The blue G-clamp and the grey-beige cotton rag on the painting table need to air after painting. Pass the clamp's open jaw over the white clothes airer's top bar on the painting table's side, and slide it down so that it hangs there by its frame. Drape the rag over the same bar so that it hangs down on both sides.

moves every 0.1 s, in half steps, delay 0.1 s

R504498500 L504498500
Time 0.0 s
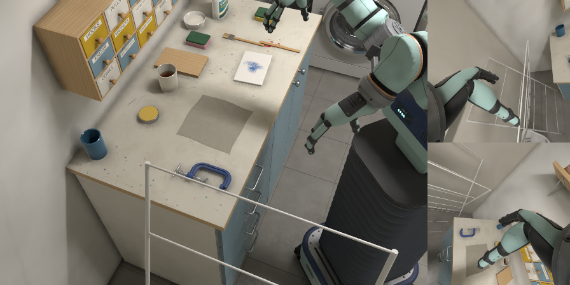C553 R535681468500600500406500465081t513490603i518589604m503590605e563680536 L545673373500600500594500535081t513510603i518411604m503411605e616669342

R500506498500498500500
R492520495500496500500
R484540494500494502500
R475558493500490502500
R467574491500486502500
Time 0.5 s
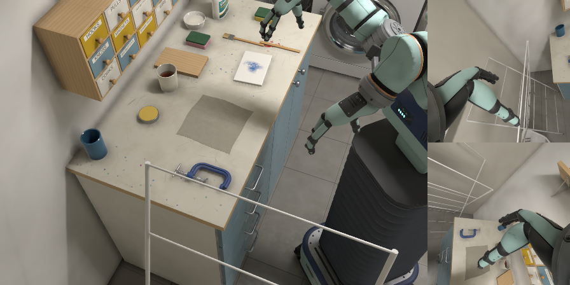C553 R532688467499600500408499461081t513490603i518589604m503590605e562683538 L545673373500600500594500535081t513510603i518411604m503411605e616669342

R463586488502484502500
R461592486502484502500
R461594486500484502500 L504496498
R461594486500482502500
R461592488500482502500
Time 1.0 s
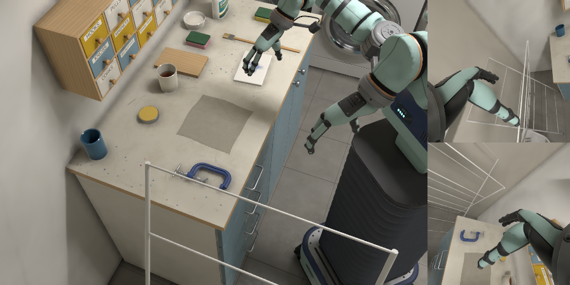C553 R519716463498600501416499446081t513490603i518589604m503590605e557699543 L545672373500600500594500535081t513510603i518411604m503411605e617669342

R461592488500484504500
R461594486500484504500
R461594486500484502500
R459594486500484502500
R459594486500484504500
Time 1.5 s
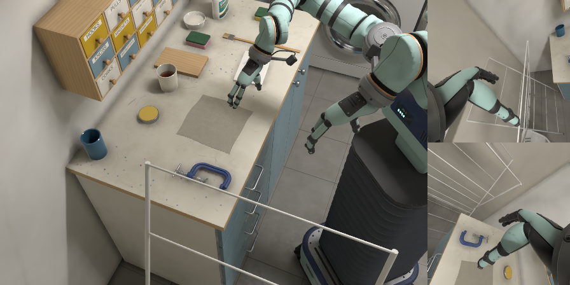C553 R508741460496600501425498434081t513490603i518589604m503590605e554710543 L545672373500600500594500535081t513510603i518411604m503411605e617669342

R459592486500484504500
R461592486502484502500
R461594486502484502500
R459594486500484504500
R459594488500484504500
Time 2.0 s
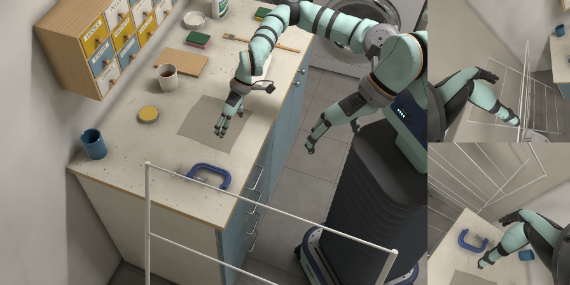C553 R496768456494600501437497423081t513490603i518589604m503590605e549726539 L545672373500600500594500535081t513510603i518411604m503411605e617669342

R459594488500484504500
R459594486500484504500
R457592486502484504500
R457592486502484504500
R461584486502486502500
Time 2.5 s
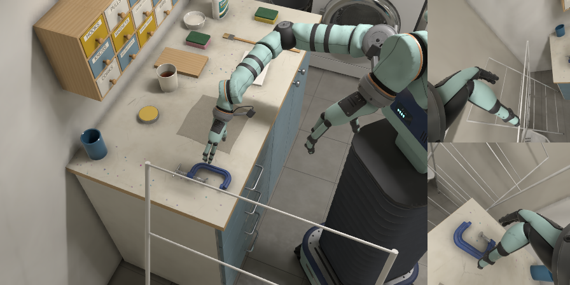C553 R482797453492600500451496413081t513490603i518589604m503590605e545746527 L545672373500600500594500535081t513510603i518411604m503411605e617669342

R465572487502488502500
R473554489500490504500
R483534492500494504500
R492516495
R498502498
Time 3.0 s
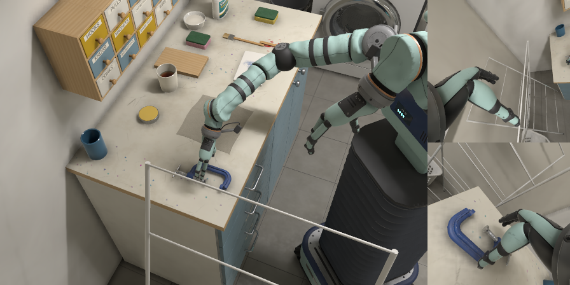C553 R475811451490600499459495409081t513490603i518589604m503590605e544754517 L545672373500600500594500535081t513510603i518411604m503411605e617669342

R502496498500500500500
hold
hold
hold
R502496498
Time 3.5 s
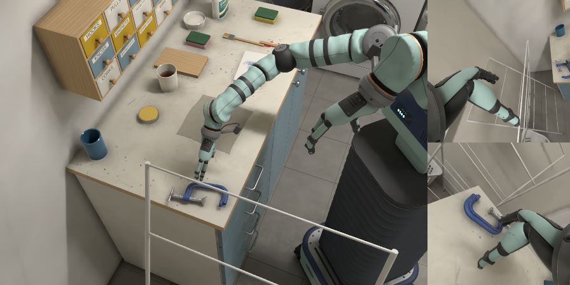C553 R475812450490600499459495409081t513490603i518589604m503590605e544755516 L545672373500600500594500535081t513510603i518411604m503411605e617669342

R501498490502496502500
R498498478502490504500
R498498462501484506500
R497500451503482508500
R497502453503482510500
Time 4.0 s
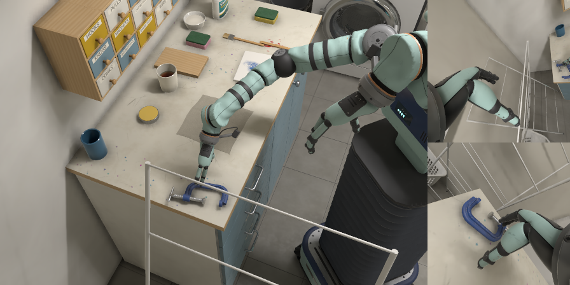C553 R474812444487599499467495406081t513490603i518589604m503590605e543755511 L545672373500600500594500535081t513510603i518411604m503411605e617669342

R498506460503482508500
R501516474
R501524488500498502500
R502530498500500502500
R504530500
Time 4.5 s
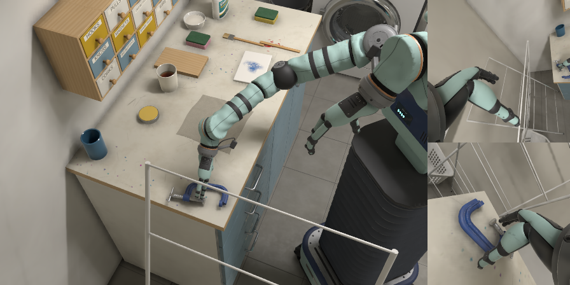C553 R473818436482598500477496403081t513490603i518589604m503590605e542759499 L545672373500600500594500535081t513510603i518411604m503411605e617669342

R504526500
R506526501 L502498500
R504522502t500505501i502495502
Rt500511501i502495502
Rt500511501
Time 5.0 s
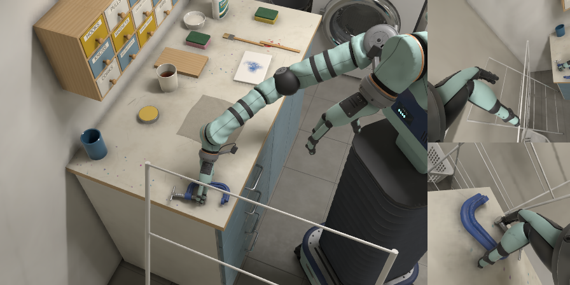C553 R473823436482598499477495403081t513491604i517591603m503591605e543761497 L545673372500600500594500535081t513510603i518411604m503411605e617669342

Rt500508501i501497501m500498500
Rt501507502i501494502m500497500
R504502504
hold
hold
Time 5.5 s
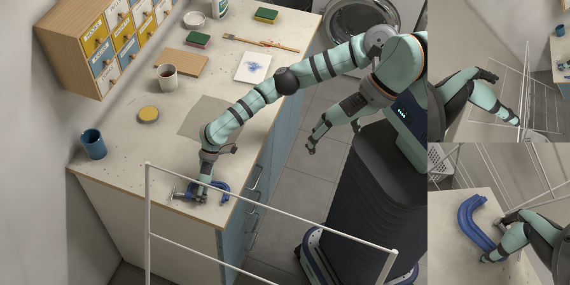C553 R473823436482598499477495403077t512498605i517587605m503587605e543761496 L545672373500600500594500535081t513510603i518411604m503411605e617669342

hold
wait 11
R504498504t500502500i500499500
R502494504500498500500t500499500i500501500
R500492500502492500500m500501500
R498490496502488500500t500498500i500502500m500502500
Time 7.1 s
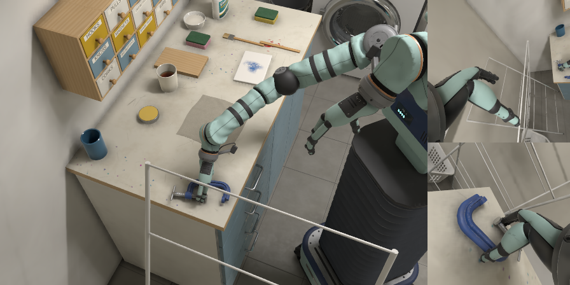C553 R473823436482598499478495403077t512498605i517587605m503587605e543761497 L545673373500600500594500535081t513510603i518411604m503411605e617669342

R500492496500492500500t500498500m500503500
Rt500498500m500502500
hold
hold
hold
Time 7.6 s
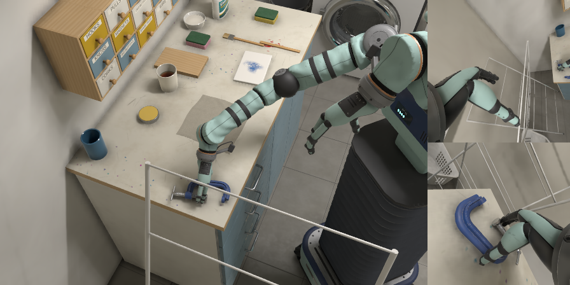C553 R472822435482598499483496401081t512494605i517589604m503590605e543760493 L545672373500600500594500535081t513510603i518411604m503411605e617669342

hold
R504494500
R506492501
hold
Rt500497499
Rt501496499
Rt501496499
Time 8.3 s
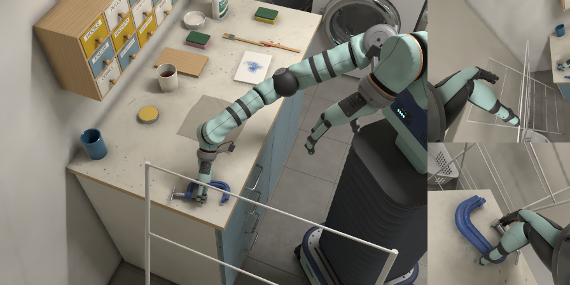C553 R473822435482598499483496401081t512493604i517589604m503590605e543760494 L545672373500600500594500535081t513510603i518411604m503411605e617669342

hold
hold
R502502498500498500500t500499500
R502508498t500502501i500493501m500497500
R502506498t500508501i500488501m500491500
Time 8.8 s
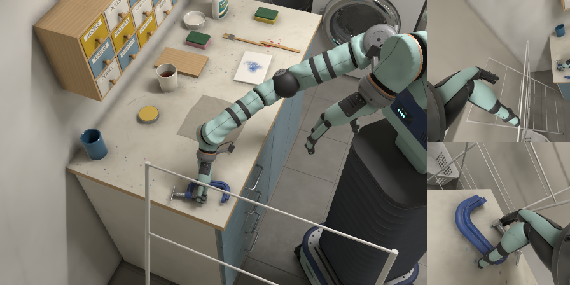C553 R472823435483598499484496401081t513490603i517589604m503590605e543760493 L545672373500600500594500535081t513510603i518411604m503411605e617669342

R502500500500500502500t500511501i500487501m500488500
Rt500510501i500495500m500488500
Rt500506503i500497501m500501501
Rt501518503i500489501m500499500
Rt501529502i500479500m500494500
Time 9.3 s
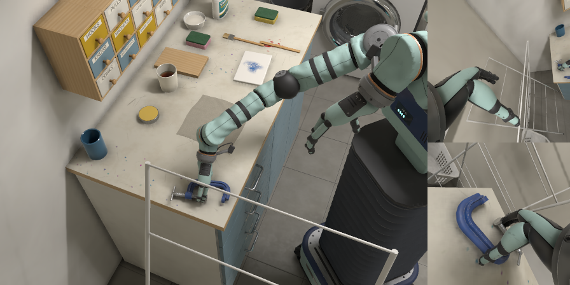C553 R472823435482598499484496401074t512494605i517580605m503581606e543760492 L545672373500600500594500535081t513510603i518411604m503411605e617669342

Rt501532502i500478500m500492500
Rt502535499i500476498m500490499
hold
Rt502534499
Rm500493500
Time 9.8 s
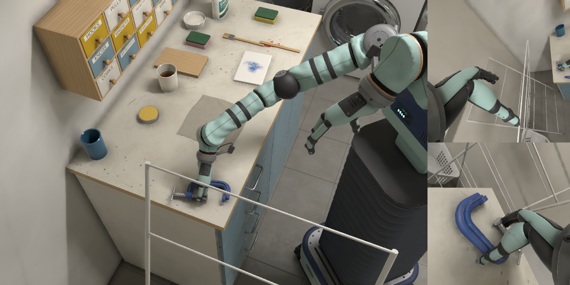C553 R472823435482598499484496401069t512495605i518576605m504577605e543760492 L545672373500600500594500535081t513510603i518411604m503411605e617669342

R504498500
hold
hold
hold
R502482500t504535500i499480499
R502464500
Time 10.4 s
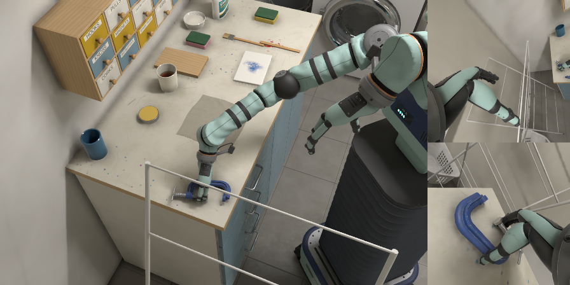C553 R472823435482598500484497401067t511496605i518575605m504576606e543760492 L545672373500600500594500535081t513510603i518411604m503411605e617669342

R502442500496500498500
R504422500495500491500
R504410502492502481500
R504404500491504473500
R511406493489504469500
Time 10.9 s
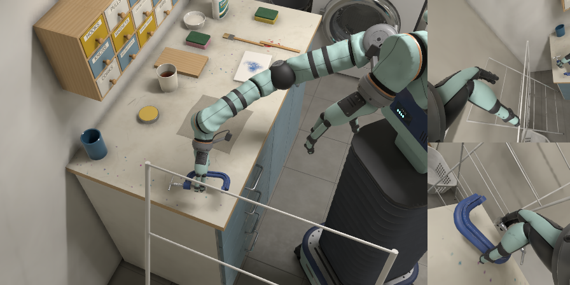C553 R473803435495600494482493402067t513496605i518576605m504575606e539752497 L545672373500600500594500535081t513510603i518411604m503411605e617669342

R519414486489504469500
R528432483493504473500e491468493
R530446481492504477500e492476495
R536452477490504475500i499478499e493488491
R543454474489504469500e497492492
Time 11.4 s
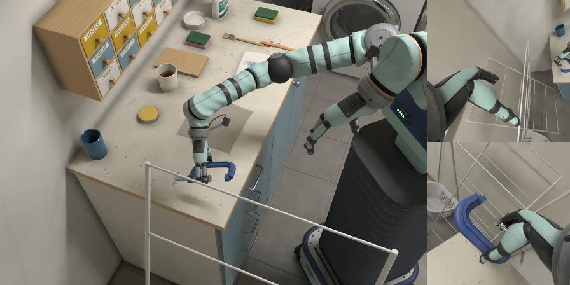C553 R479788430517598486477491403067t513496605i518576605m504575606e537745496 L545673373500600500594500535081t513510603i518411604m503411605e617669342

R551454467487504467500e498494496
R558452461487504467500
R564450458487504465500
R569452455487504465500
R569454455487504465500t505533500i499478499
